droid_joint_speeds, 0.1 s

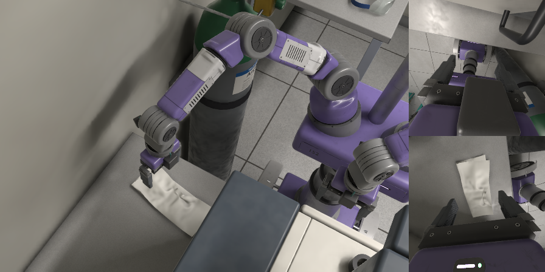R joints 40 34 19 76 -31 66 -92, 472 -458 133, 0 0 -100, -98 20 0, 94. L joints -39 24 -4 108 -17 61 45, 363 -12 221, 0 0 -100, 0 -100 0, 94. Torso joints 282. Camera 917 -142 1213, -47 -21 -85, -49 87 6

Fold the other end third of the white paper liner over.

done
